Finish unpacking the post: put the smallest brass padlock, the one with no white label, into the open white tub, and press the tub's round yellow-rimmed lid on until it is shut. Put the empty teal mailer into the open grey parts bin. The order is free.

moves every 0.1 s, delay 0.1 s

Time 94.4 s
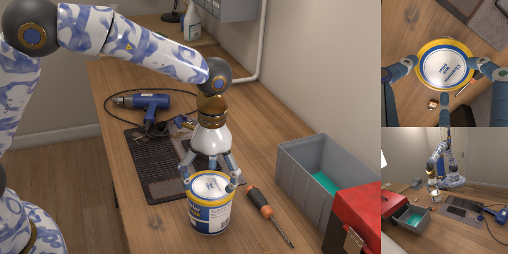C532 R510641423500600500592500538088t500444647i543525646m456525647e437548404

R500501500t500505500i501501500m499500500
R500504500i494496500m506496500
R500507500t500501500i499500500m501500500
R500508500t500501500
R500509500
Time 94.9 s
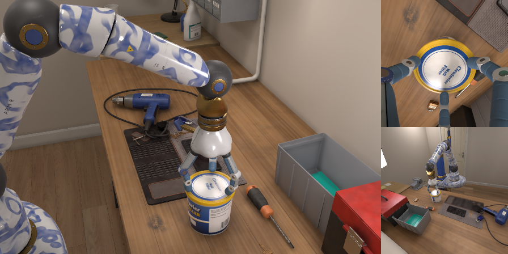C532 R510643423500600500592500538085t500447647i543525646m457525647e437548404

R500510500i503501500m498501500
R500512500i503501501m497502500
R500514500
R500515500t500501500i504502501m496502501
R500516500
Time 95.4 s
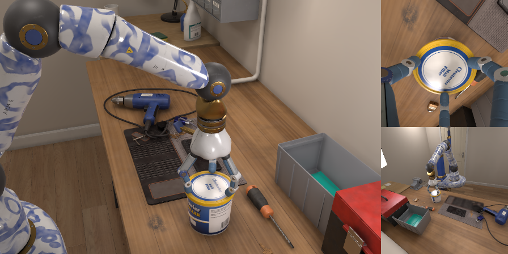C532 R510644423500600500592499538086t500448646i543525646m457525646e438548404

Ri504502502
R500516500i505502502m495502502
hold
Rt500501501m494503502
Ri506503502
R500512500t500497501i510505502m489505501
R500505500t500496501i511506502m488506501
R500493500500500500500t500495501i512506502m487506501
R500478500500500499500t500490500i518509500m484508500
